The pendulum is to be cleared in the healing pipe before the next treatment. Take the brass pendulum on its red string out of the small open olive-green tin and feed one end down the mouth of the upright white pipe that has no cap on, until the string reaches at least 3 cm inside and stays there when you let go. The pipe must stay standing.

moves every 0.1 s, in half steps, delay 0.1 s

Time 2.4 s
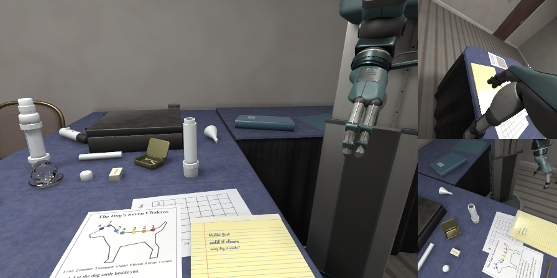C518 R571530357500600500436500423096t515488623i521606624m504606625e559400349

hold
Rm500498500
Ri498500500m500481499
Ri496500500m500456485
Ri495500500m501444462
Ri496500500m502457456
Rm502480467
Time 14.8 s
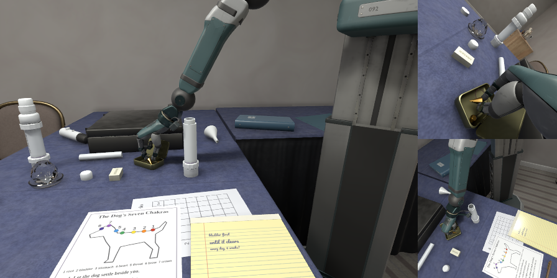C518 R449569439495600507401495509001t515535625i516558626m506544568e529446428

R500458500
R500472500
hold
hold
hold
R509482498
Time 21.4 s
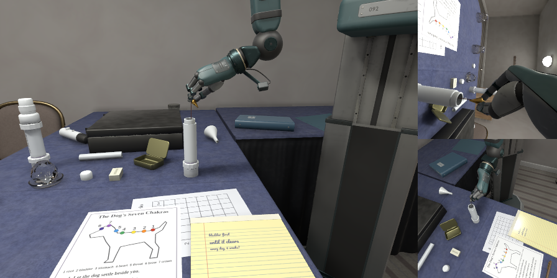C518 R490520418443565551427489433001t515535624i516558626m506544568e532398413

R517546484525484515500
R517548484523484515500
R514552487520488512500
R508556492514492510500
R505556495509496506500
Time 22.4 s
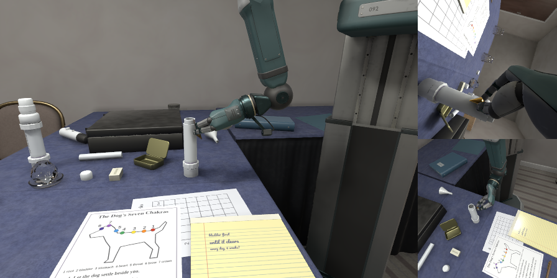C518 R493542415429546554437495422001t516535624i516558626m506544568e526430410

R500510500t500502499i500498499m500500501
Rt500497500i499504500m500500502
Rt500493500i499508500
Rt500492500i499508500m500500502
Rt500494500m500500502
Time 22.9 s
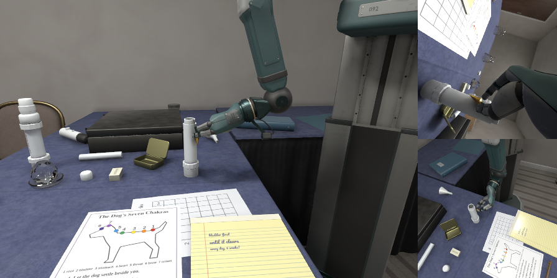C518 R493544415430546554437495422009t515530625i515564626m506544570e526431410

Rm500500502
Rm500500502
Rm500500502
hold
hold
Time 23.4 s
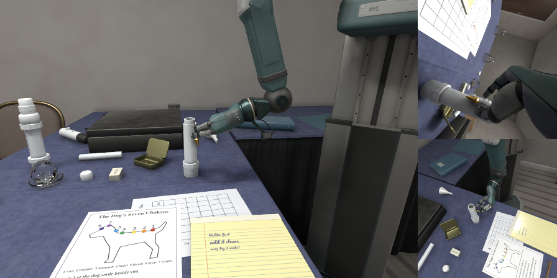C518 R493544415430546554437495422013t515527624i515566626m506544573e526431410

R505498495500498500500t500494500i500506500m500500501
R511494489t500487500i500513500
R522488481497496497500t500488500
R529478477491498494500
R530466475484500489500
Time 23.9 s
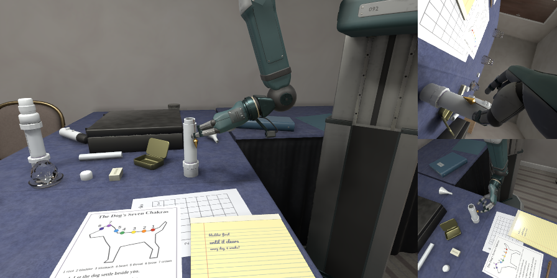C518 R497541411430549551439494421031t515515624i515579626m506544574e526428407

R527458478479504486500
R522454481476508483500
R519454482474510482500
R516460486477510485500
R513466489483508487500
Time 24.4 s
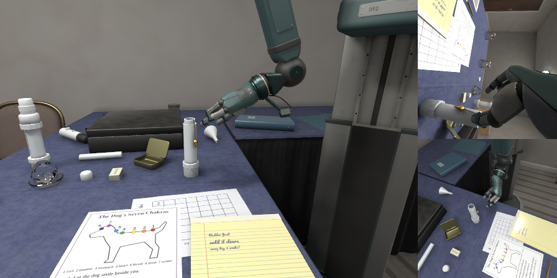C518 R503531406440568543433487427032t515514624i515579626m506544574e529411404

R508478492488506491500
R504486495493504494500
R502494499
hold
hold
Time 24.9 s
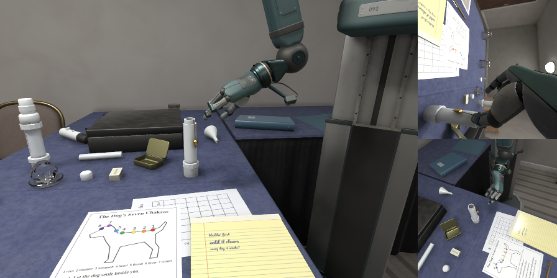C518 R504528405445573541430486430032t515514624i515579626m506544574e531405404

hold
hold
hold
hold
hold
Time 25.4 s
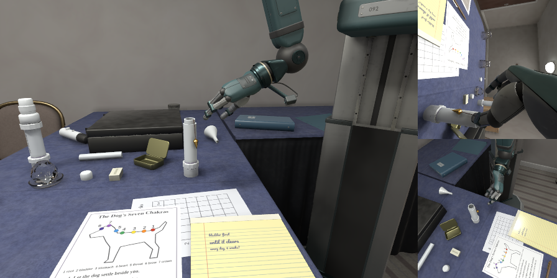C518 R504528405445573541430486430032t515514624i515579626m506544574e531405404

hold
hold
hold
hold
hold
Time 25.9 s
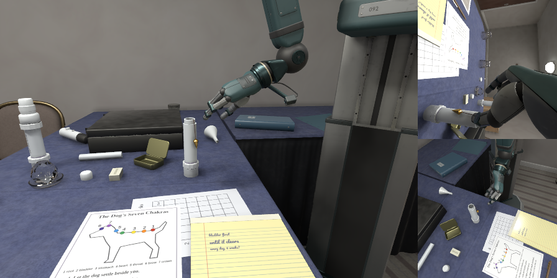C518 R504528405445573541430486430032t515514624i515579626m506544574e531405404

hold
hold
hold
hold
hold
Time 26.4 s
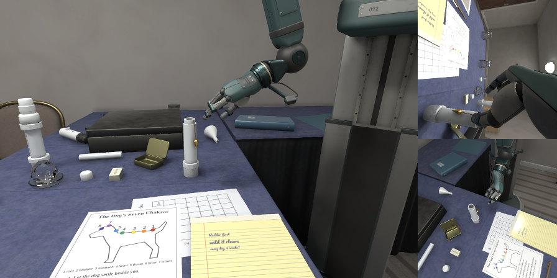C518 R504528405445573541430486430032t515514624i515579626m506544574e531405404

done
